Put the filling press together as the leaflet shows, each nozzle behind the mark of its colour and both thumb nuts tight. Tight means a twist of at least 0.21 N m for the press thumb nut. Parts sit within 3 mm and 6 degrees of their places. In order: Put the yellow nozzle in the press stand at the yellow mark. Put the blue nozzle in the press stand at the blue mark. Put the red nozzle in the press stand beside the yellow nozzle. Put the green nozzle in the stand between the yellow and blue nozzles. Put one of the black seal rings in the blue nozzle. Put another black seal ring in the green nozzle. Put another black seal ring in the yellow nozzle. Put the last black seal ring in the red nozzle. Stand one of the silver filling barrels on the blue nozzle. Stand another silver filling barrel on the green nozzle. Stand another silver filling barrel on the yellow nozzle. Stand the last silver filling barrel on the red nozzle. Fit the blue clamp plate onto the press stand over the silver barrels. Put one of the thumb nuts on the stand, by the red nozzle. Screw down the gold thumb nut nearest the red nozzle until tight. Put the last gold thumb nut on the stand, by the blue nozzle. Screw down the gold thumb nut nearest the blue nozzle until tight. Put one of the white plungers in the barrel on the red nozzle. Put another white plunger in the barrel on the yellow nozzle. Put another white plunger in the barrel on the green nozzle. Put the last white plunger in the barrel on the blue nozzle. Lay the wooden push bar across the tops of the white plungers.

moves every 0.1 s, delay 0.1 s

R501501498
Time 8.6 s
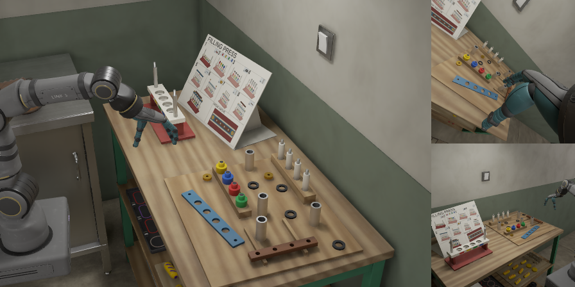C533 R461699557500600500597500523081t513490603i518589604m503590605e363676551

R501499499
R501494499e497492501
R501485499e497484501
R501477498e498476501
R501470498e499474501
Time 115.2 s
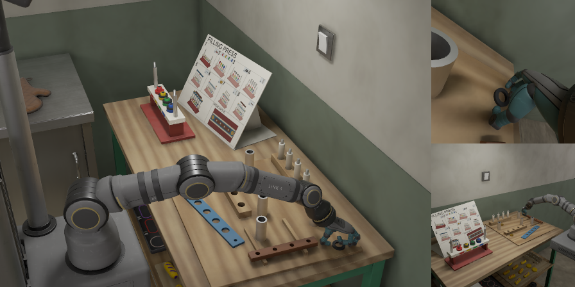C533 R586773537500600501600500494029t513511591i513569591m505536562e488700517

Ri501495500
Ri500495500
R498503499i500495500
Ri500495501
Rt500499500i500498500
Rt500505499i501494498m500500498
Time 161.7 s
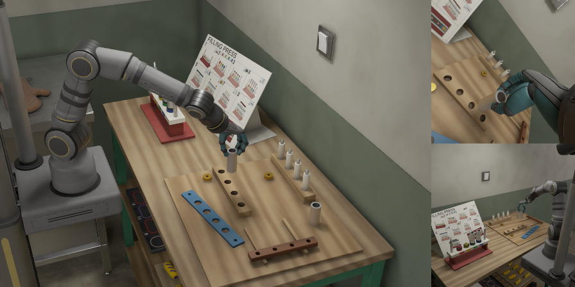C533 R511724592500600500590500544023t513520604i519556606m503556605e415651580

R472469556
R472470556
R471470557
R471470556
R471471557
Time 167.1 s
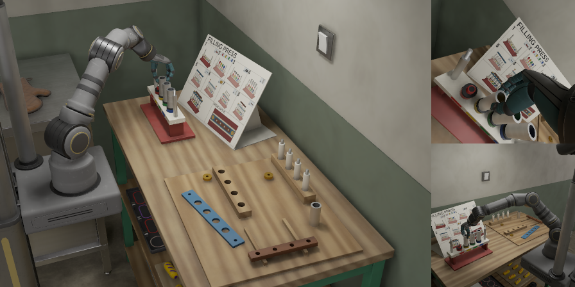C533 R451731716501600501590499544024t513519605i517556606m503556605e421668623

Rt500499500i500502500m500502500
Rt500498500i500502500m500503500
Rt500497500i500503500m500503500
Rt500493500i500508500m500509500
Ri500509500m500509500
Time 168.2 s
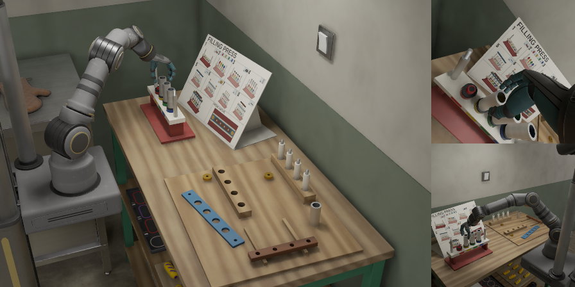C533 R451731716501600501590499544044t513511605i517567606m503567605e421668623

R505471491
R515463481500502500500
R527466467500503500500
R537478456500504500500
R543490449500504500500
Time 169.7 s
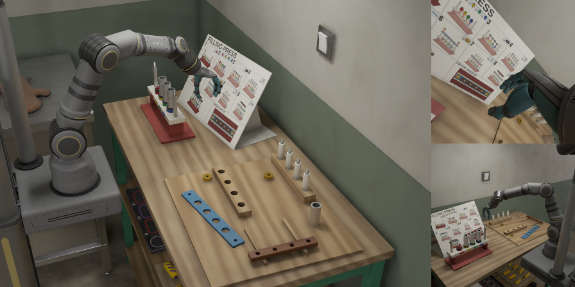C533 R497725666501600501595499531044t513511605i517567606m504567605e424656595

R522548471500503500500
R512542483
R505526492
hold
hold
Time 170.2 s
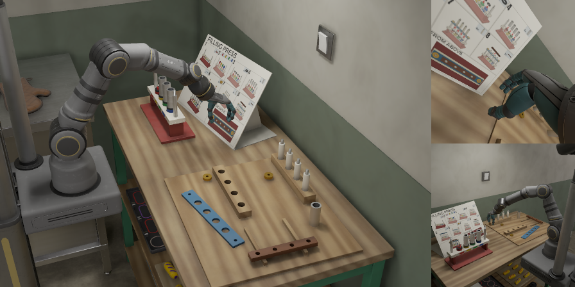C533 R505741657500600500596499528044t513511605i517567606m504567605e429659596

hold
R499500498
B500499500
B500492500
B500478500
B500463499
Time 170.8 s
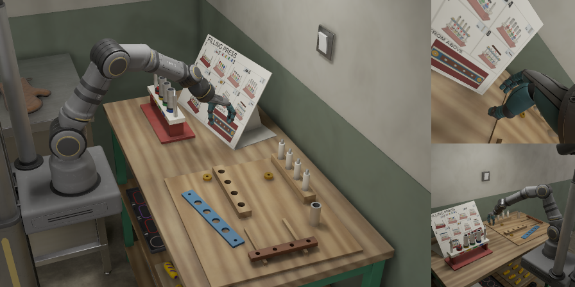C533 R505741655501600500596499528044t513511605i517567606m504567605e431659592

B500450499
B500443499
B500442499
B500446498
B500455499
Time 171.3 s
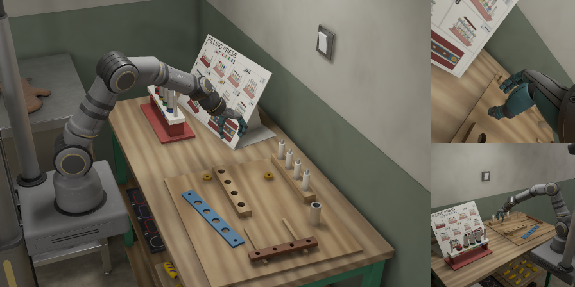C533 R516741629501600500596499528044t513511605i517567606m504567605e441659566

B500467499
B500483500
hold
hold
hold
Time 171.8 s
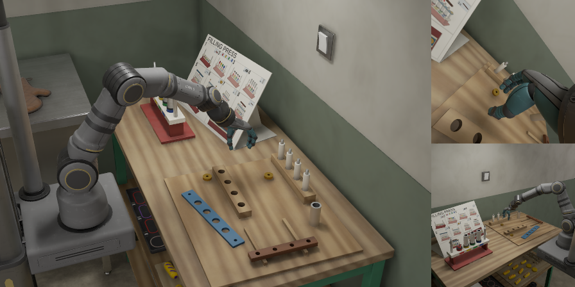C533 R520741619501600500596499528044t513511605i517567606m504567605e444659558

hold
hold
hold
R509492487500501500500
R520485475500502500500
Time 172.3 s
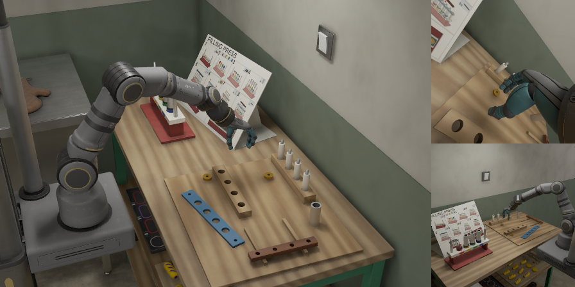C533 R520741618501600500596499527044t513511605i517567606m504567605e444659557

R533487461500503500500
R540496454500504500500
R544504449500504500500
R545506448500504500500
R545506447500504500500
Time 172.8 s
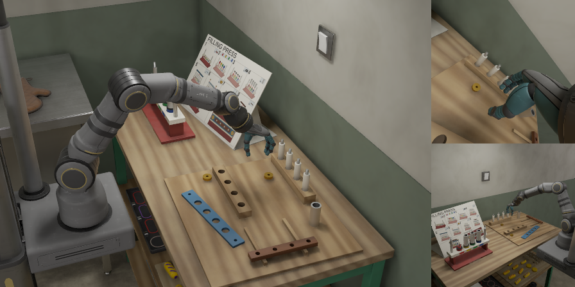C533 R537739600500600500597500522044t513511605i517567606m504567605e450662550

R546506447500504500500
R546507447500504500500
R546507448500504500500
R545507448500504499500e526531483
R545507448500504499500
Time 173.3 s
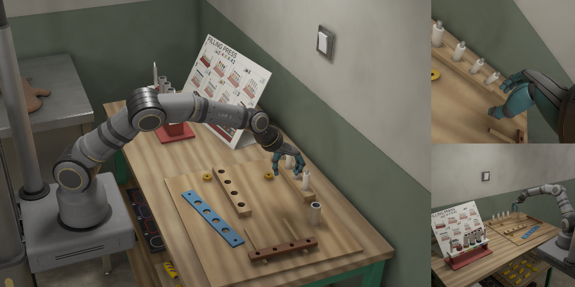C533 R557741578500600500599500517044t513511605i517567606m504567605e461672542

R543509449500504499500
R539512454500504500500
R529519465
R519523477500502499500
R510519488500501499500
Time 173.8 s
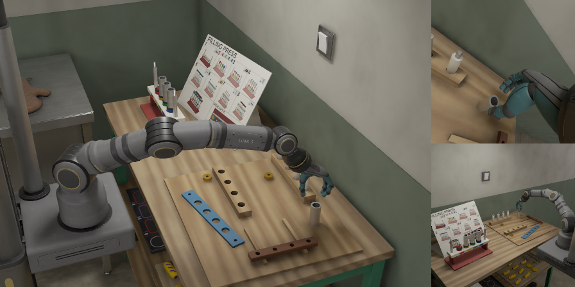C533 R572747561499600500599501512044t513511605i517567606m504567605e470688537

R504511494
hold
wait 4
R500500499
hold
hold
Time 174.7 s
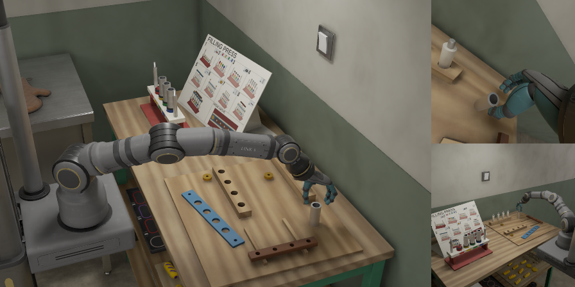C533 R573750560500600500599500512044t513511605i517567606m504567605e471690537

R500507500
R500513501
R500518501
R499517500
R499512499501501500500
hold
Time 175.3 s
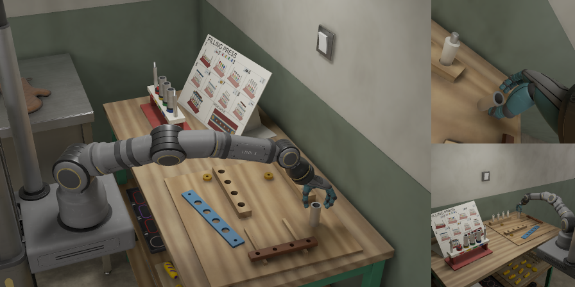C533 R573755561500600500599500512044t513511605i517567606m504567605e472692538

hold
hold
hold
Rt500505500i501495500m500495500
hold
Ri500495500m500495500
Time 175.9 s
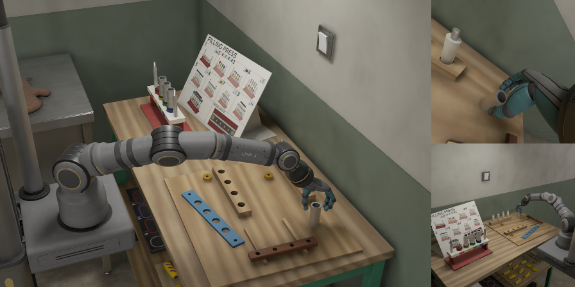C533 R573756561500600500599500511038t513514605i518564606m504564605e472692538

Rt500505500i500493500m500495500
Rt500506500i500493500m500495500
Ri500493500m500495500
Rt500506500i500493500m500495500
Rt500501499i500498499m500495500
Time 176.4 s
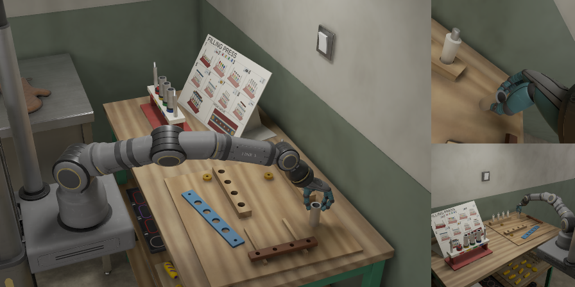C533 R573756561500600500599500511026t513519605i518557606m504557606e472692538

Rm500494500
Rt500507498i500494498m500499499
Rt501513498i499492499m500499499
hold
R497498501m500498499
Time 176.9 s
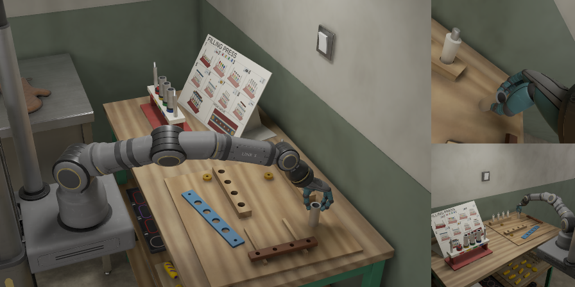C533 R573756561500600500599500511024t513520605i518556606m504556606e472692538

R493494506500499500500i500492498
R484491515
R475488525500499500500
R466488534500498500500i499491498m500497499
R461488539t501512497i499491497
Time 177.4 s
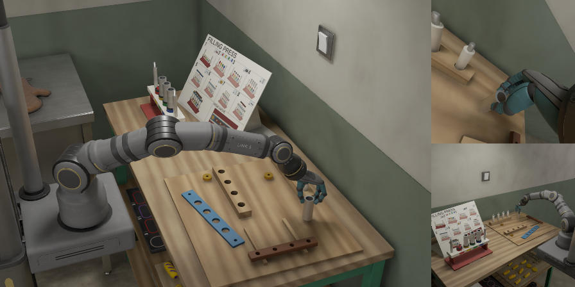C533 R565752569500600500599500512023t513520605i518556606m504556605e468682540

R457488541500498500500t501513497i499490497m500496498
R456488543500498501500
R456487543500498501500e476471522
R457487543500498501500
R457487543500498500500
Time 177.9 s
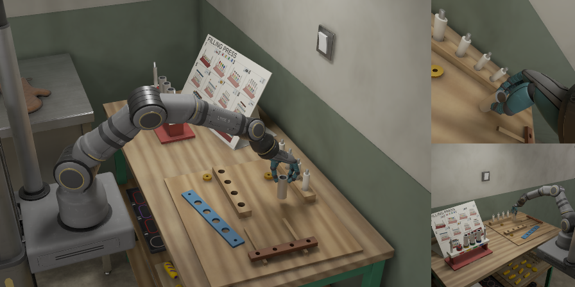C533 R547747587500600500599500515023t513520605i518555606m503556605e457668547

R456488544500497500500
R456488544
R457487543501498501500
R459488541501498501500
R461489537500498501500
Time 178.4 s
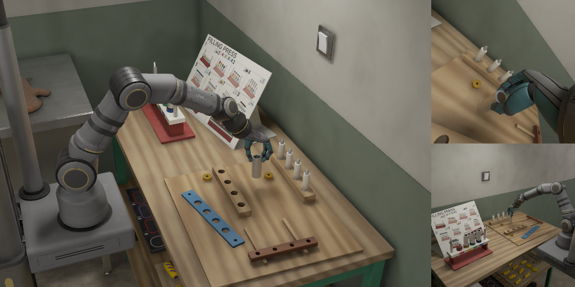C533 R529742606500600501598499518023t513520605i518555606m503556605e446660556

R470492528
R482495516500499500500
hold
hold
hold
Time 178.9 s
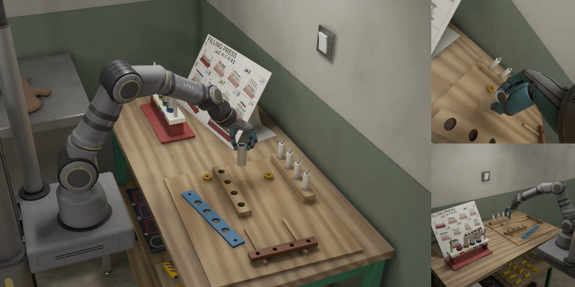C533 R521740614500600500598500519023t513520605i518555606m503556605e442658558

hold
B500507500
B500518500
R499500501 B500531501
B500543501
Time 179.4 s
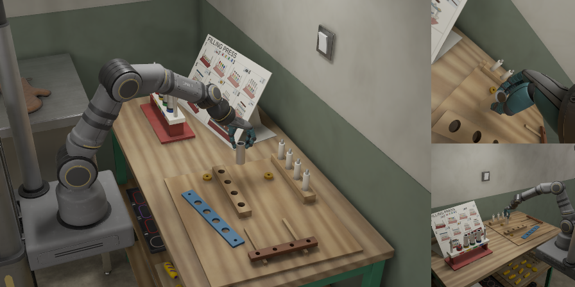C533 R519740621500600500598500520023t513520605i518555606m503556605e440658565

B499552501
B499559501
B499564501
B500567501
B500565501
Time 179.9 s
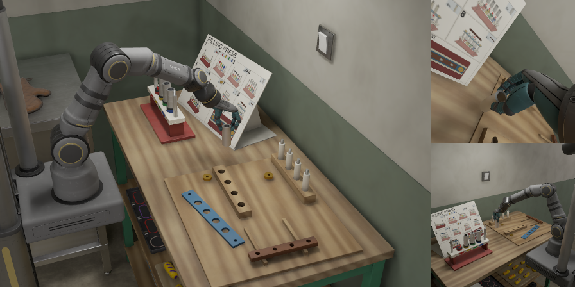C533 R507740650500600500598500520023t513520605i518555606m503556605e429658594

B500561502
B500554502
B500545501
B500534500
B500521500
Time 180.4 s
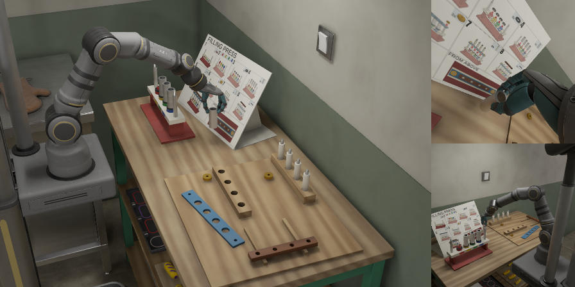C533 R497740675500600500598500520023t513520605i518555606m503556605e419658618

B500509500
hold
hold
hold
hold
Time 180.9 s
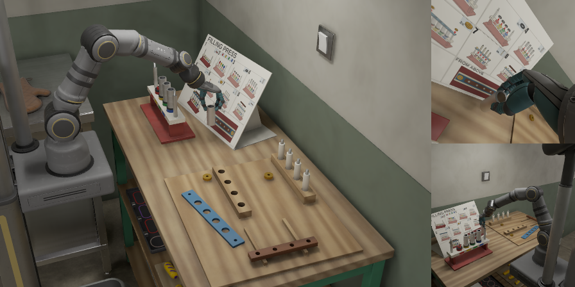C533 R497740677500600500598500520023t513520605i518555606m503556605e418658620

hold
R499498500
R495488510
R491479522500499500500
R486477538
R483481549500498500500
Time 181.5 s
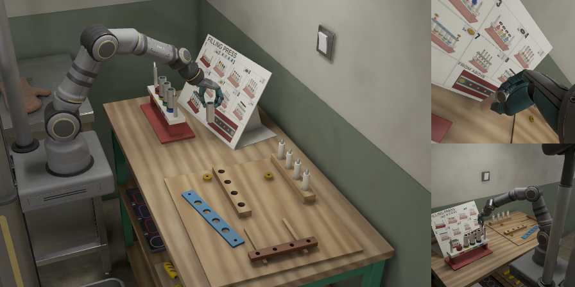C533 R495735682500600500598500521023t513520605i518555606m503556605e417658622

R480486556
R479488558500498500500
R477489558
R475489557501498500500
R471489555501498500500
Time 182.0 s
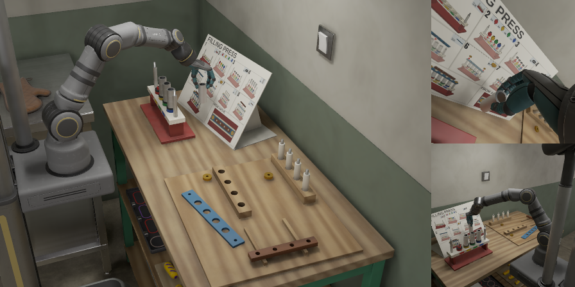C533 R487729706500600500597500523023t513520605i518555606m503556605e419663633

R467488552
R459488546501498499500
R452488538
R445489524500498500500
R440490511500498500500e482494506
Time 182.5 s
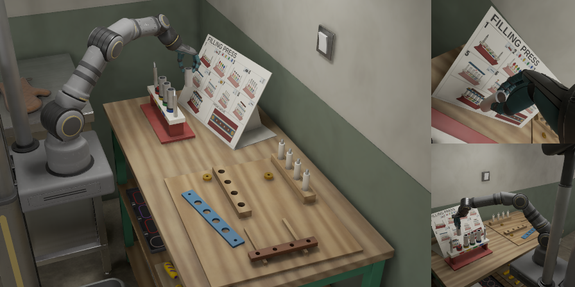C533 R471725727500600501597500526023t513520605i518555606m503556605e415667643

R440494501500498500500
R444498497500498500500
R457508496
R471516496
R484515497
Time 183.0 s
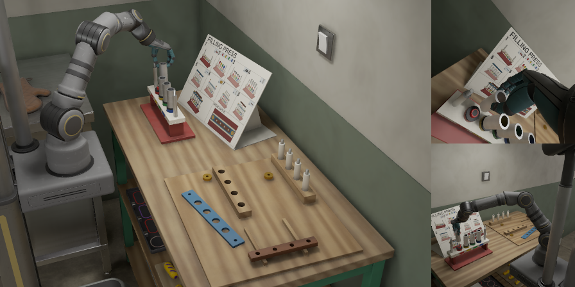C533 R448724729500600500596500528023t513520605i518555606m503556605e407661641

hold
hold
hold
hold
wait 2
R499500497t500513497i499489497m501497500
